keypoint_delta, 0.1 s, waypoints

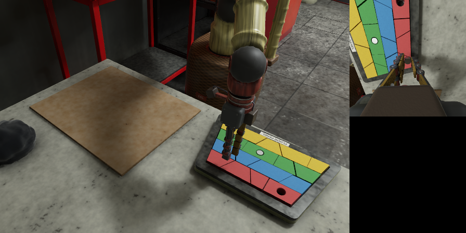R 169 601 575, -1 100 -1, -59 -1 -81, 20. Base. Camera 709, 1 64 77, 100 -2 0

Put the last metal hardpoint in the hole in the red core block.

R571503458495499494503499504 B500500500
